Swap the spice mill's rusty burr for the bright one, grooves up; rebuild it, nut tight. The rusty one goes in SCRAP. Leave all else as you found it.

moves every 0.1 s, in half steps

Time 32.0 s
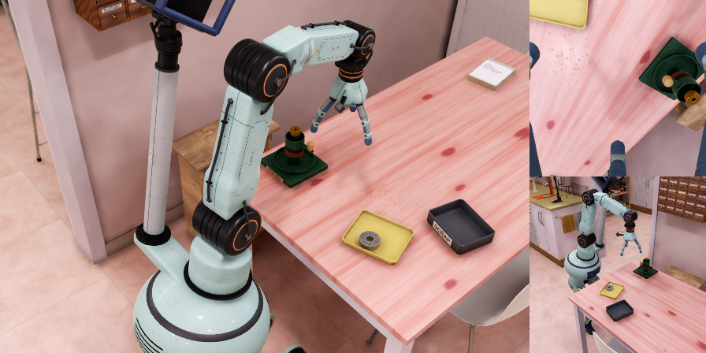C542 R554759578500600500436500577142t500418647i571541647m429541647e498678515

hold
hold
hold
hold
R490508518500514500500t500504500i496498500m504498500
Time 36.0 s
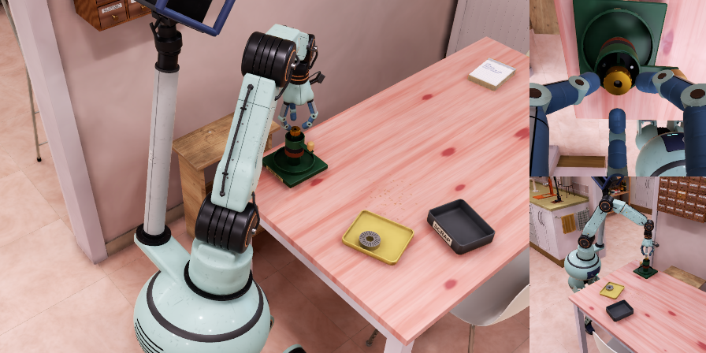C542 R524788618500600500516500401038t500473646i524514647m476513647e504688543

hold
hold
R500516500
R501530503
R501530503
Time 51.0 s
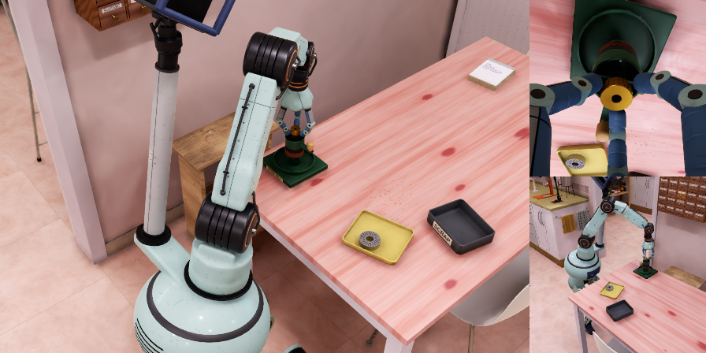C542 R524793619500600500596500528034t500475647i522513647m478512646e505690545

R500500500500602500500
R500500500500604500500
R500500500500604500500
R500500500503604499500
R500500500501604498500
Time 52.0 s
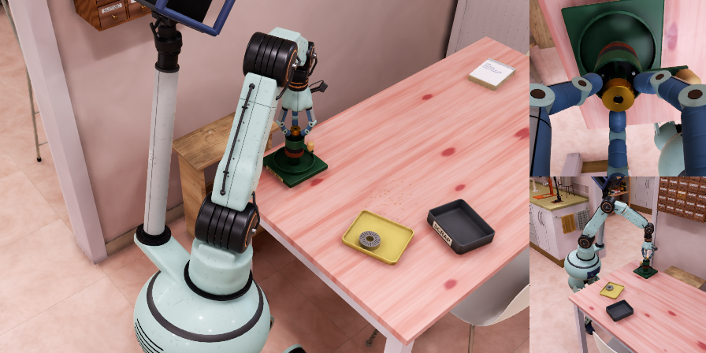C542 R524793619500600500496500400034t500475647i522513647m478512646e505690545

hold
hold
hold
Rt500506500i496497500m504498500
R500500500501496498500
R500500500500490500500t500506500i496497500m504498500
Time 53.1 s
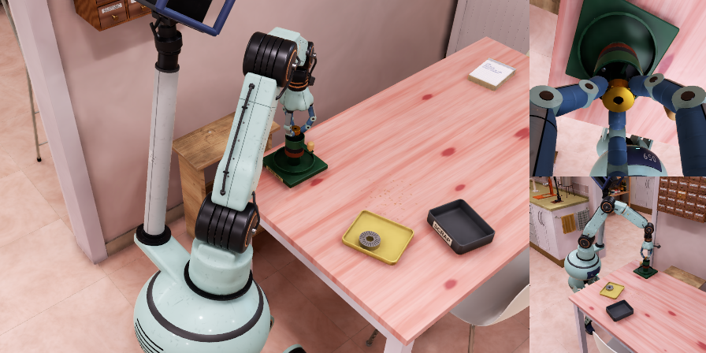C542 R524793619500600500560500420024t500481647i517510646m481510646e505690545

R501500498500388500500t500509496i490494495m512494495
R501500498500390500500t500510495i489494494m513494494
R501498498498390499500
R502498501498390499500i489494495
R502500501500390500500t500510496
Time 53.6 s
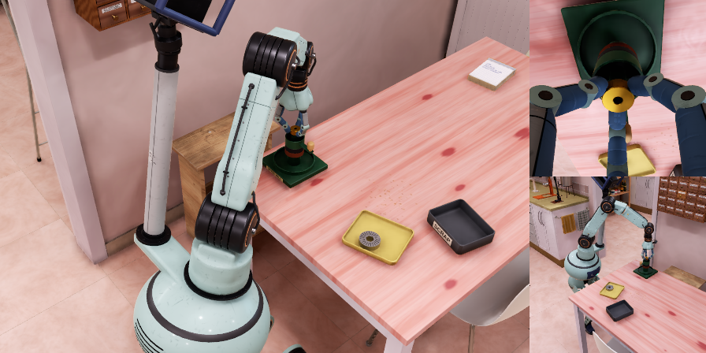C542 R524794619500600500599500512023t500481646i517509646m482510646e505690545

R503498499500392500500
R502498501500390500500
R502500501500390500500
R504498501500390500500
R504498501498390499500
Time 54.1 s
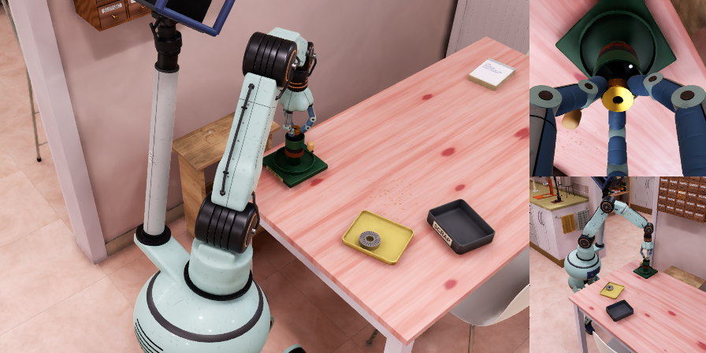C542 R524793618500600500541500591023t500481647i517509646m482510646e505690545

R504500501498390499500
R501498503500390500500
R501498503500390500500
R501500503500390500500
R501498503500390500500
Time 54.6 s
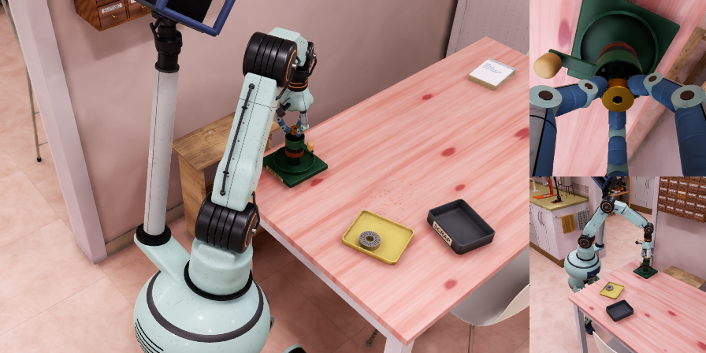C542 R524793618500600500443500582023t500481647i517509646m482510646e505690545

R501498503500390500500
R501500503500390500500
R501498503500390500500i489495495m511493495
R501498503500390500500
R499500502500390500500
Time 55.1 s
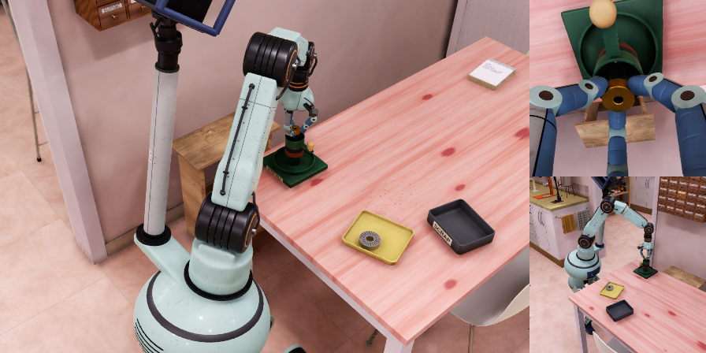C542 R524793618500600500400500493023t500481647i517509646m482510646e505690545

R499500502500390500500
R499498502500390500500
R499498502500392500500
R499500502500400500500
R497500501500436500500
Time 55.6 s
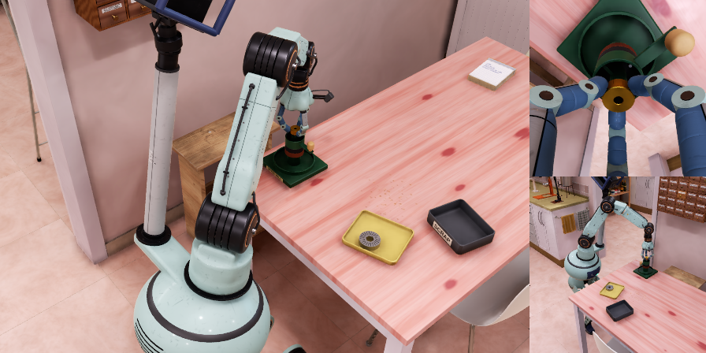C542 R525793619500600500449500414023t500481646i517509646m482510646e505690545

R498500499500476500500
hold
hold
R500500500500502500500t500508497i492496496m509495496
R500500500500512500500t500503499i497499499m503498499
R498500499500546500500t500499500i501500500m499500500
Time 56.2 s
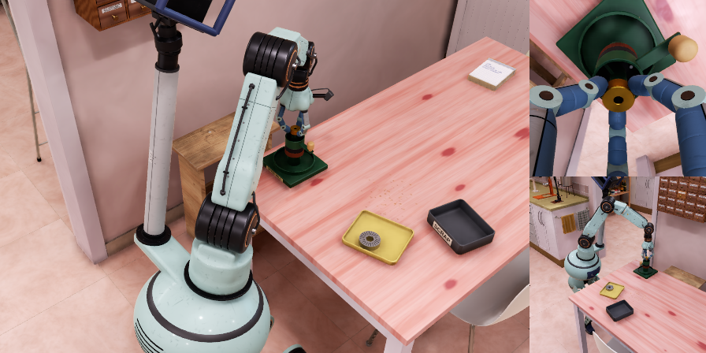C542 R524793619500600500450500413024t500481647i518509646m482510646e505690545

R498500499500584500500t500497500i502502500m497501500
R500500500500600500500t500495500i503503500m496502500
R499500502500602500500
R500500500500604500500m499501500
R500500500500604500500
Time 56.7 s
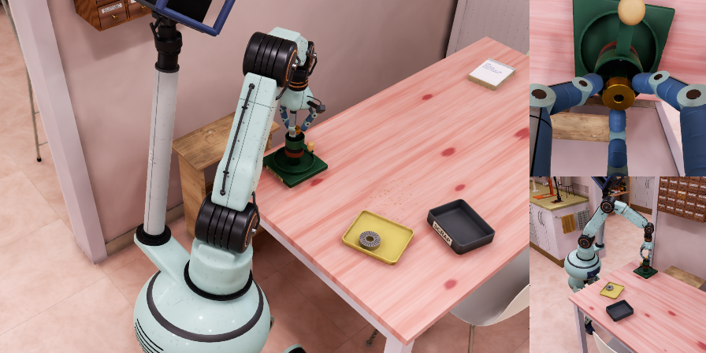C542 R524793619500600500401500484033t500475647i521512647m478512647e505690545

R500500500500604500500t500499500
R500500500500604500500
R500500500500604500500
R500500500500602500500i500501500
R500500500500604500500
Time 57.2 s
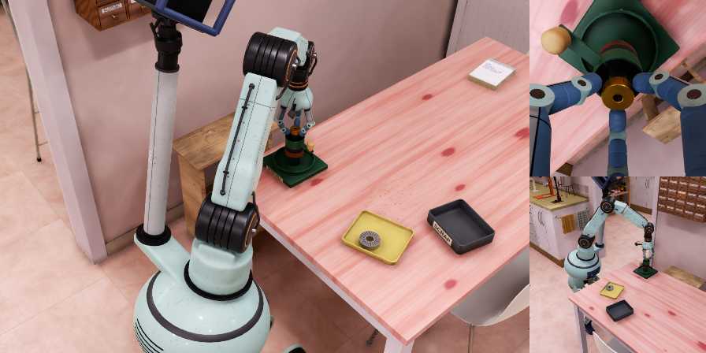C542 R524793619500600500431500573034t500475647i522512647m478512647e505690545

R500500500500604500500
R500500500501602498500
R500500500501604498500
R500500500502604501500
R500500500502604501500
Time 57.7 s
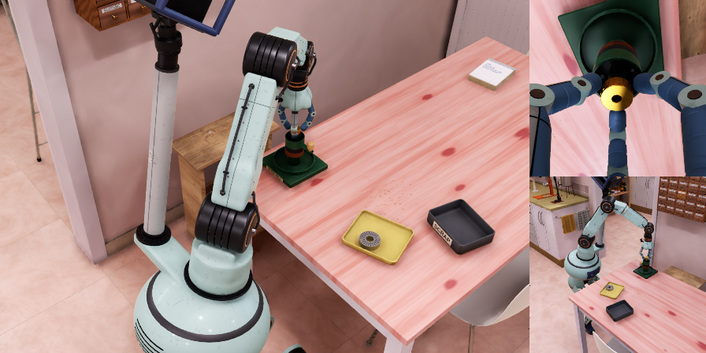C542 R524793619500600500522500598035t500475647i522513647m478512647e505690545

R500500500500602500500
R500500500500604500500
R500500500500604500500
R500500500500602500500
R500500500500604500500
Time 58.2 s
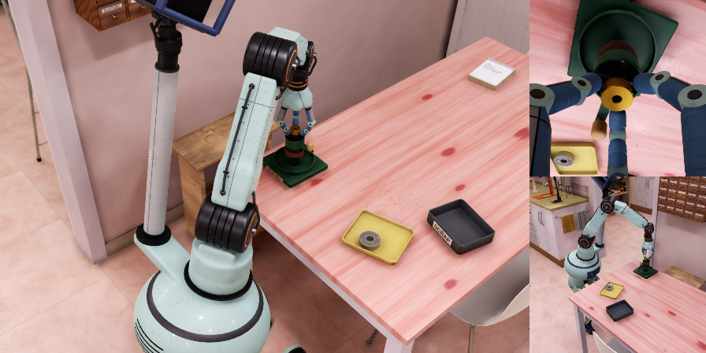C542 R524793619500600500593500537035t500475647i522513647m478512647e505690545

R500500500502602501500
R500500500503602499500
R500500500500604500500
R500500500500604500500
R502500501500604500500
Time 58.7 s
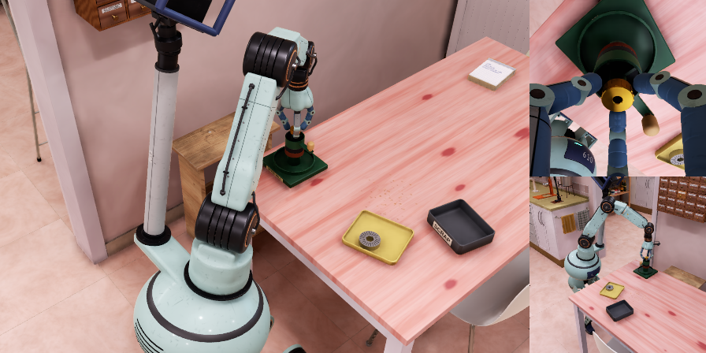C542 R524793619500600500583500444035t500475647i522513647m478512647e505690545

R500500500500602500500
R500500500500602500500
R500500500501604498500
R500500500501598498500
R498500499500560500500
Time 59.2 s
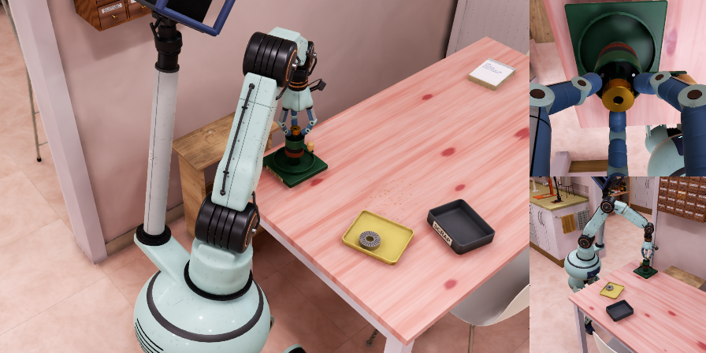C542 R524793619501600500501500400035t500475647i522513647m478512647e505690545

R500500500500520500500
hold
hold
Rt500506500i496497500m504498500
R500500500500496500500
R500500500500490500500t500506500i496497500m504498500
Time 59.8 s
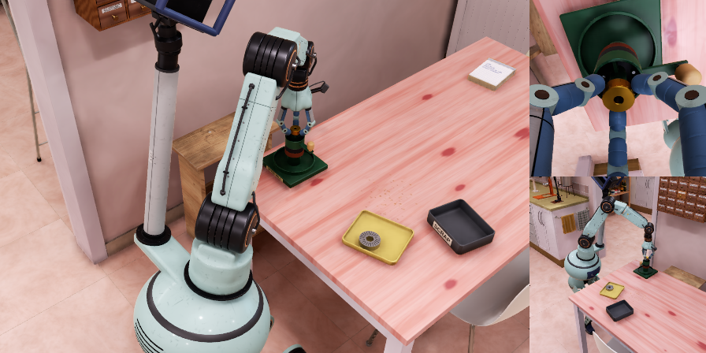C542 R524793619501600500493500400028t500479647i519511647m480511647e505690545

R500500500500478500500t500506500i499500500m501500500
R500500500500444500500t500502499i498499499m502499499
R500500500500410500500t500505497i493496497m507496497
R499500497499394502500t500508495i489493494m512493494
R501500498499390502500t500510495i488492494m514493493
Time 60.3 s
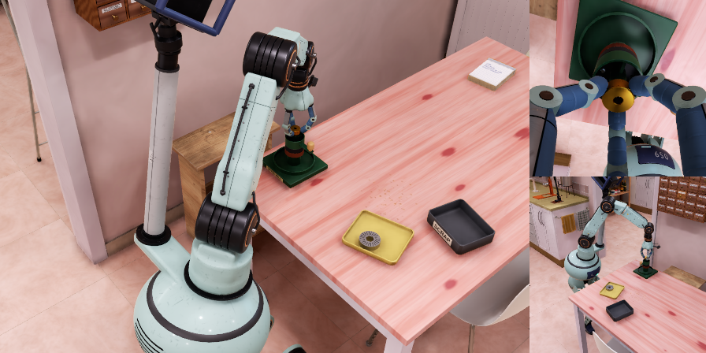C542 R524793619500600500552500414024t500481647i517510646m481510646e505690545

R500498500500390500500i488494495
R500498500500390500500i489495495
R501498498500390500500
R501498498500390500500m513495494
R501498498500390500500
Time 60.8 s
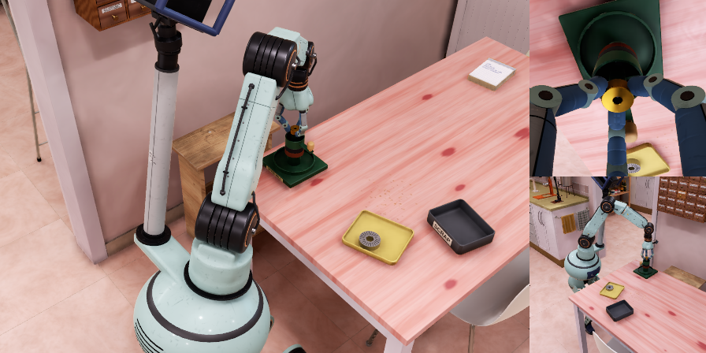C542 R524793619500600500600500501023t500481646i517509646m481509646e505690545

R503498499498390499500
R503498499498390499500
R502498501500392500500
R504498501500392500500
R504498501500390500500
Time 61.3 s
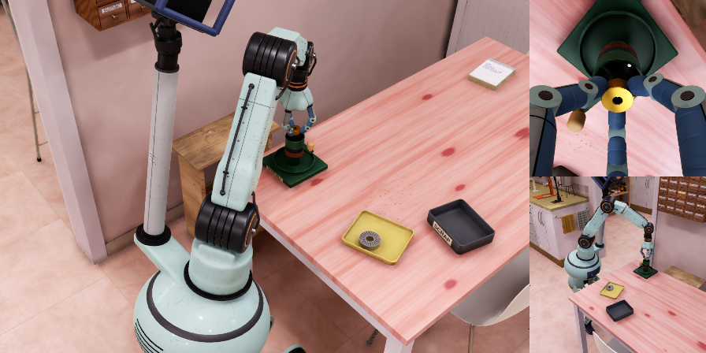C542 R524793618500600500550500586023t500481646i517509646m482510646e505690545

R504498501500390500500
R504498501500390500500
R503498503500392500500
R503498503500390500500
R501498503500390500500
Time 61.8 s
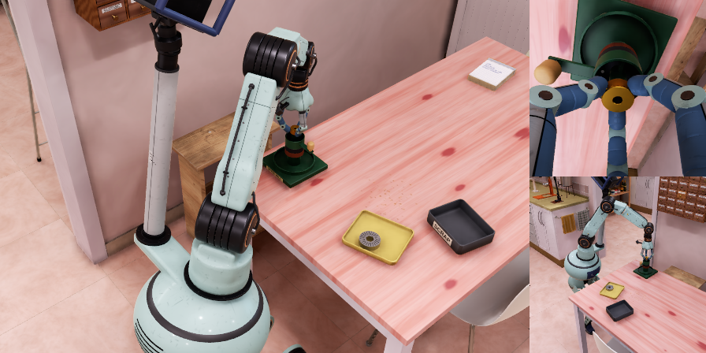C542 R524793618500600500452500588023t500481646i517509646m482510646e505690545

R501498503500390500500
R501498503500388500500
R501498504500388500500
R501498504500390500500
R499498504502390501500
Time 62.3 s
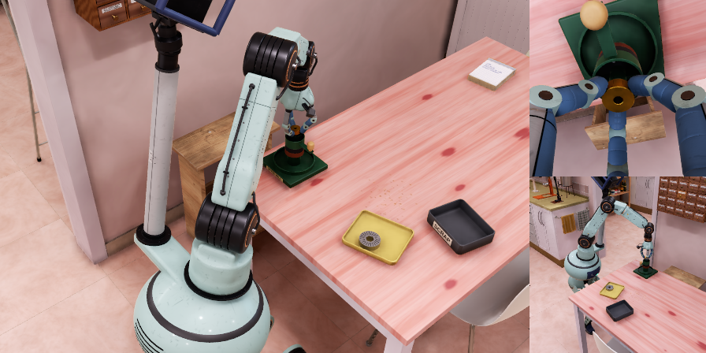C542 R524793618500600499400500503023t500481646i517509646m482510646e505690545

R499498502502392501500
R499498502500390500500
R499498502500390500500
R497498501500398500500
R497498501500436500500
